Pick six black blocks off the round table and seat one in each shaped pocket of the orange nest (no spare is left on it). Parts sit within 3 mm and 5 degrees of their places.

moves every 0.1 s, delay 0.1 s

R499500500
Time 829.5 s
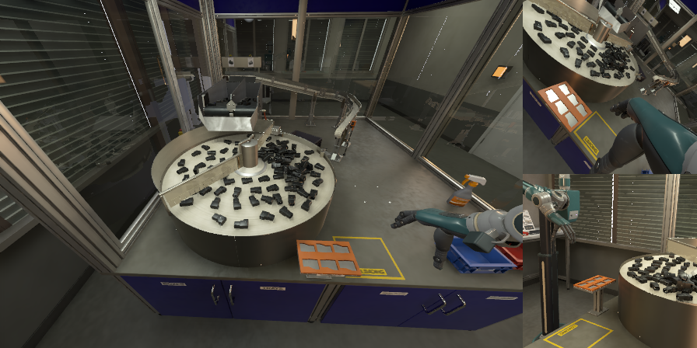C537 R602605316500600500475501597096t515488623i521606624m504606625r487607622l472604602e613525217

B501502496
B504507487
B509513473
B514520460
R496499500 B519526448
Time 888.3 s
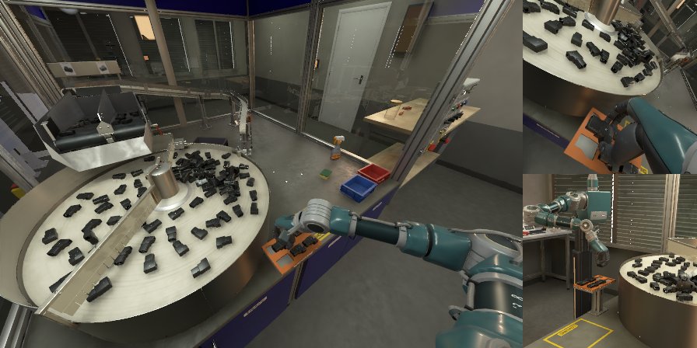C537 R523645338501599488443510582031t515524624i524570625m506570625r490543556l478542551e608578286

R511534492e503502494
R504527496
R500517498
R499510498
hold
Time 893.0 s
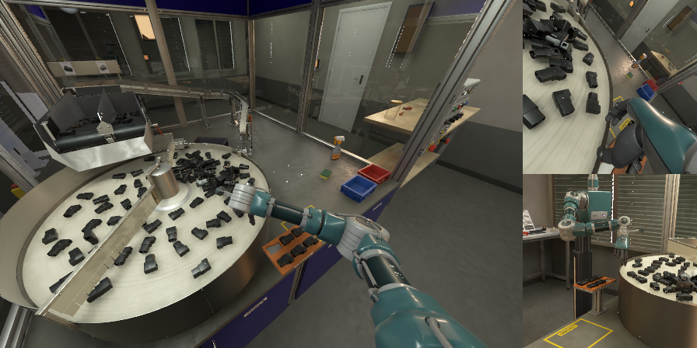C537 R493636367500600499556501583046t515516624i524577625m506577625r490540566l479539559e556597314

R467500528501531500500
R469502526501528500500
R471503524501523499500
R476503519501513499500
R482503514501505500500
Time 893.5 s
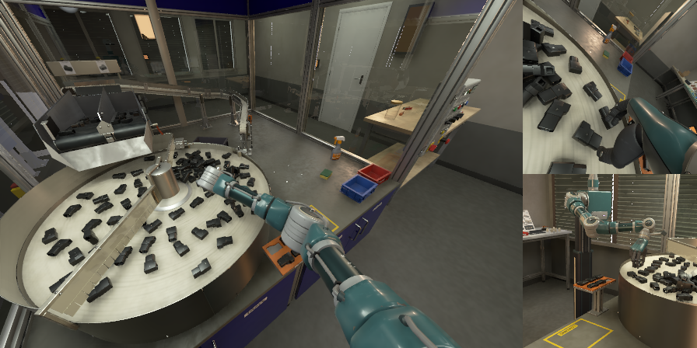C537 R478637380501600499586500551046t515516624i524577625m506577625r490540566l479539559e523591317

R490502509
R494501505
hold
hold
hold
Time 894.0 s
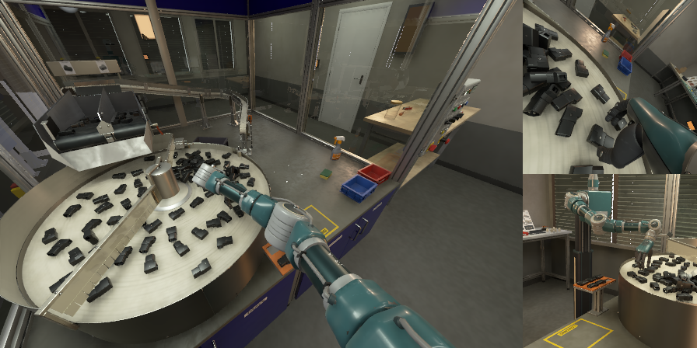C537 R475638383500600500586500551046t515516624i524577625m506577625r490540566l479539559e517589316

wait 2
R499502499
R498506500
R498510501
R498512500501500500500t500503500i500498500m500498500
R498512499i500499500m500499500
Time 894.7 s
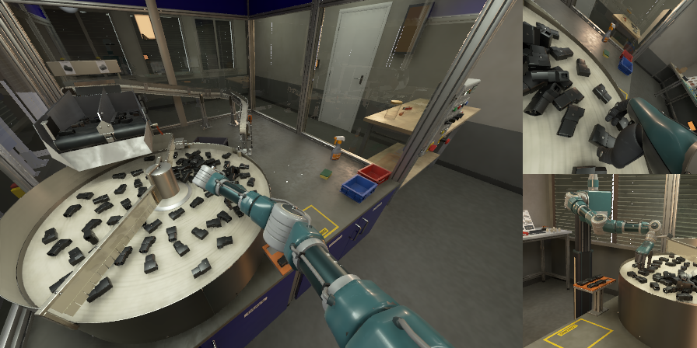C537 R474642384500600500586500551045t515517624i524577625m506577625r490540566l479539559e516589315

R499510498t501509499i500496500m500497500r500500498l500500499
R500506499t500501500i500499500m500500501r499500500l500499500
R500504499t500506499i500497500m500497500r500500499l500500499
Rt500497500i500500501m500499500r500500501l500500501
Ri500500501
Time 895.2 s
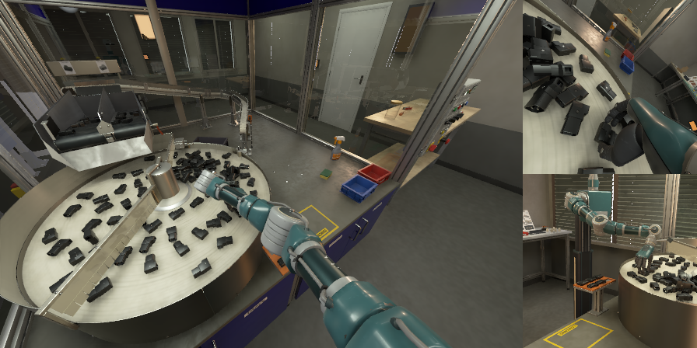C537 R474646384500600500586500551036t515523624i524573625m506574625r490540565l479539559e515591314

Ri500501500
R500499498t500503500i500493499m500495500
hold
Rt500504500m500495500
Rt500499500i500501500m500495500
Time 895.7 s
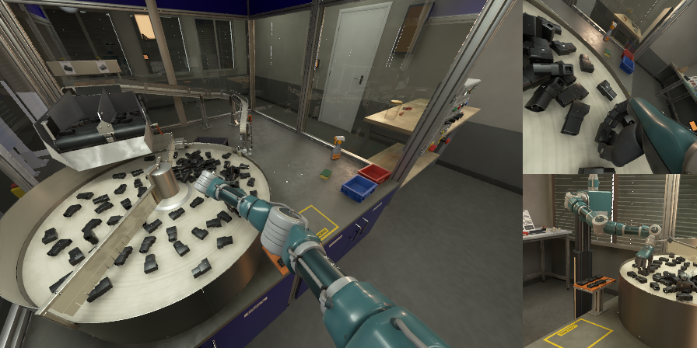C537 R474646384500600501586500551033t515522624i524569625m506569625r490540566l479539560e515591314

Ri500501500m500495500
Rt500503500i500498500m500499500
R500497498t500511498i499495499m500498498r500500498l500500498
R500495498t501512498i499495499r500500497
R500490499t501509498r500500497l501500497
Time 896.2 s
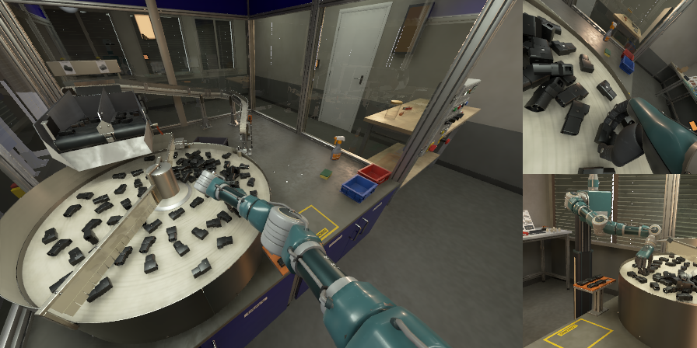C537 R474645384500600501586500551031t515523624i524569625m506568625r490540564l479539558e515591315

R500485499t501509498i500495499m500496499r500500497
R499483498t501511498i500494499m500495499r500500497l501501498
R499484497r500500497l500500498
R500487498t501512498i499493499m500494498r500500497l500500498
R499491499r500500497l500500498
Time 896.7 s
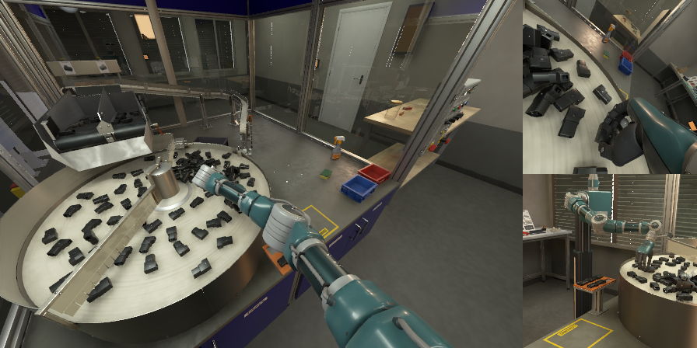C537 R474638384500600501586500551030t515523624i524569625m506568625r490540560l479540555e517588316

R500495499t501513497i499493498m500493498l500501498
Rr500501498l500501498
R500499498t501514497i499493498
Rr499501499l500501499
hold
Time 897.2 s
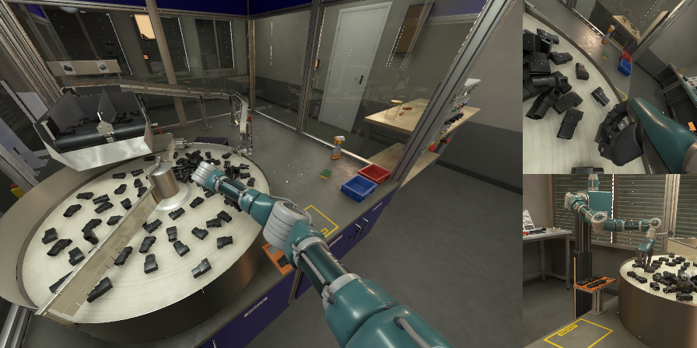C537 R474637384500600501586500551030t515523624i524568625m507567625r490542556l478542551e517588316

hold
Rr500502499l500501499
hold
R500499497
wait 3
R503498495e504498503
R508495490500499499500
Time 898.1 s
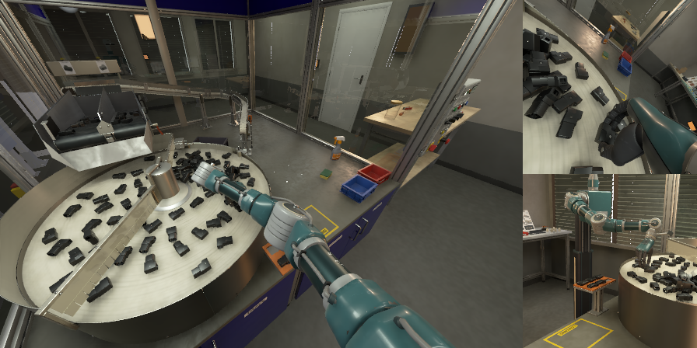C537 R474637383500600500586500551030t515523624i524568625m507567625r490543556l478542551e518588316

R517492482500493499500
R523492476500486499500
R528493472500477498500t502516496i499492498m499493497
R528494470500471497500t502517496i499491498m499492497
R528497469500467497500e565504494
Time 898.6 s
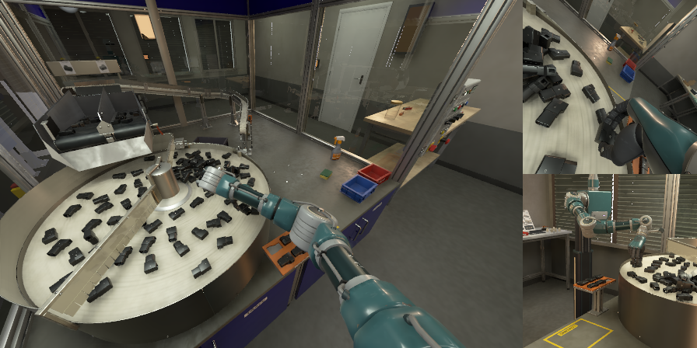C537 R485633373502600502571497570029t515523624i524568625m506567625r490543556l478542551e544595317

R527499469501467497500e565499491
R528500469501467497500
R528501468501467498500
R528502469501467498500
R528504469501467498500
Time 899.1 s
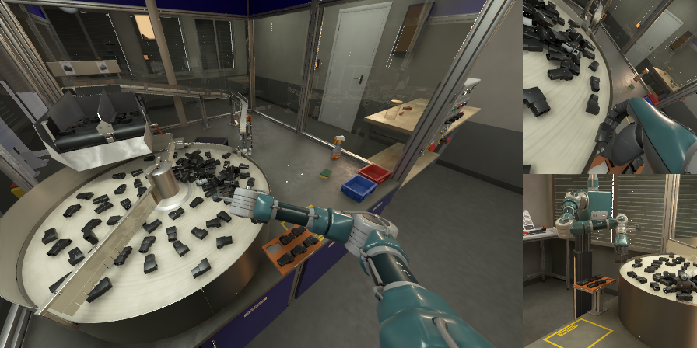C537 R501633357505600507514492599029t515523624i524568625m506567625r490543556l478542551e576593309

R525508472502468499500e558483469
R522513476502471499500e550482469
R514520483502474499500
R507525491502476500500
R502534496501481500500
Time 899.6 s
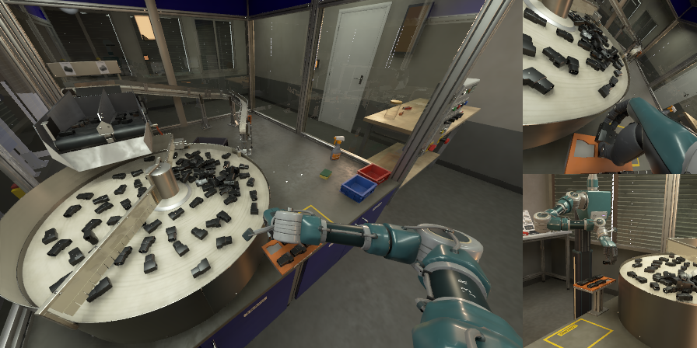C537 R510640347503599512468490594029t515523624i524568625m506567625r490543556l478542551e598587296

R502539499501486500500
R500536499501492501500
R500527499
R499516499
R499509499
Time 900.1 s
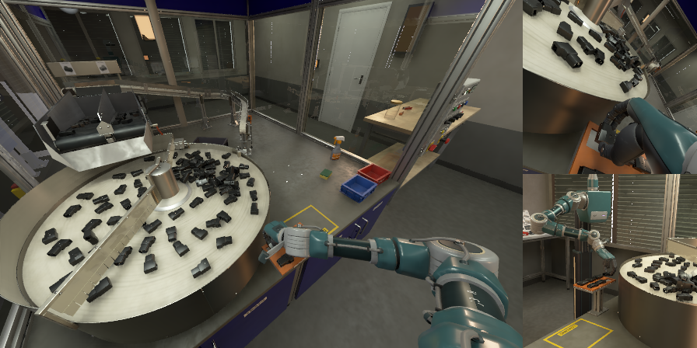C537 R510657347500599514452488587029t515523624i524568625m506567625r490543556l478542551e599591292

hold
hold
hold
hold
R500503499500499498500
R500506499
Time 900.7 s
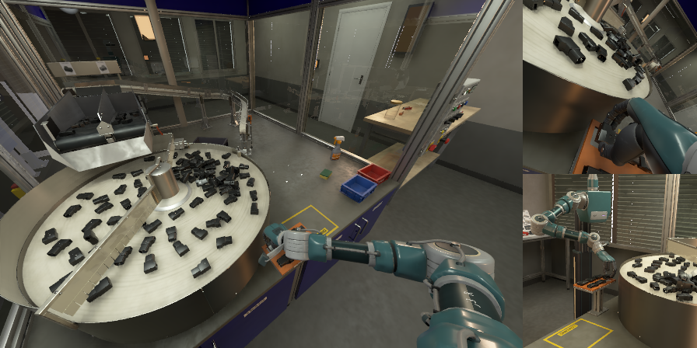C537 R511659347501599514451488587029t515523624i524568625m506567625r490543556l478542551e598592292

R500507499
R499505498499500499500
R499503497498500500500
R499502497497500500500
R500503499492500500500
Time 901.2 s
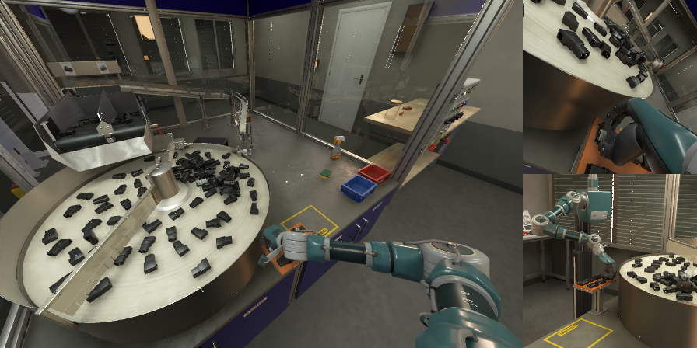C537 R511661346502599511451491587029t515524624i524568625m506567625r490543556l478542551e598592292

R499503501488501501500t502513497i499493498m500495498e496491510
R500502502491501501500t501504499i499498499m500498499
R500500501t500499500i500501500m499500500
Rt500499500i500501500m500501500
Rt500499500i500502500m500502500
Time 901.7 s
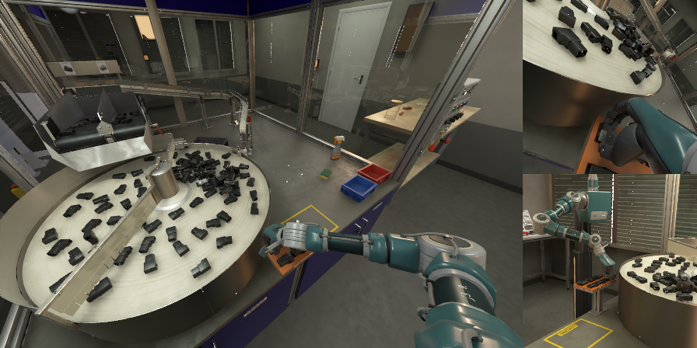C537 R511662347501600500451501587033t515521624i524570625m505568625r490543556l478542551e597590295

Rt500498500i500502500m500503500
Rt500494500i500506500m500507500r500499501l500499501
Ri500506500m500507500r500497503l501497503
Rt500497500r500498506l500499503
Rm501502500r500500505l501499505
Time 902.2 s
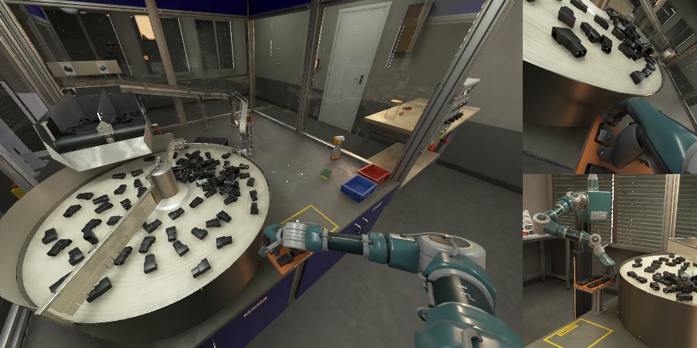C537 R511662347501600500451501587045t515516624i524576625m506576625r490540559l478540553e597590295

R499496499r500500503
R499491499r500500502l500500503
R500484499r500500502l500500502
R500478498r500500502
R500468498r500500502l500500501
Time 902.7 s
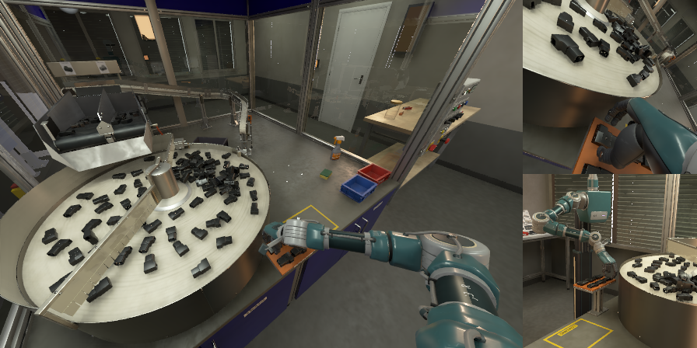C537 R511656347501600500451501587046t515516624i524577625m507577625r490540564l478540558e598588295

R499459496t500497500i499503500m500503500r500500502l500500501
R500449493t500492500i499509500m500509500
R502444489t500487500i500514500m500514500
R503446484t500489500l501499501e510475497
R503454482t500493500i500506500m500506500
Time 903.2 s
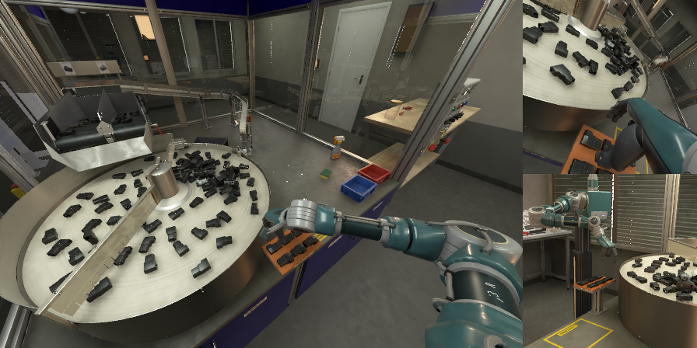C537 R512631343501600500452500588071t515504624i524590625m507590625r490540566l478540559e602578294

R503466483
R502476486
R501486490
R500492494
hold
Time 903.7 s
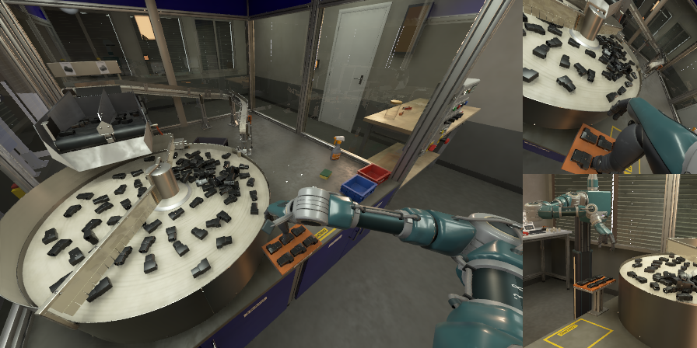C537 R513620337501600500452500588076t515501624i524592625m507592625r490540566l479539560e605573293

hold
hold
hold
hold
hold
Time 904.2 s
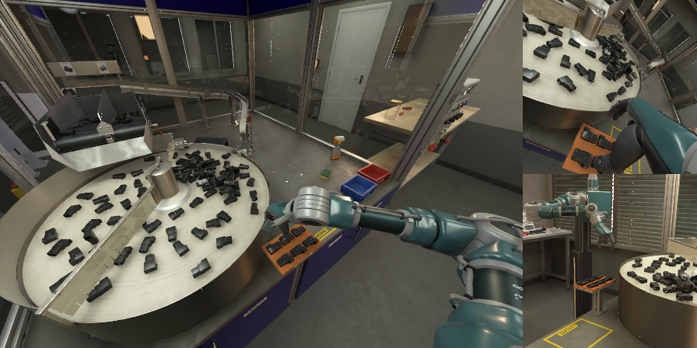C537 R513620337501600500452501588076t515501624i524592625m507592625r490540566l479539560e605573293

hold
hold
hold
hold
hold
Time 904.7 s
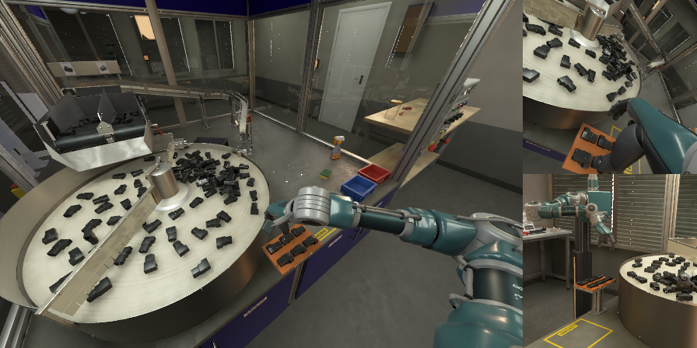C537 R513620337501600500452501588076t515501624i524592625m507592625r490540566l479539560e605573293

done
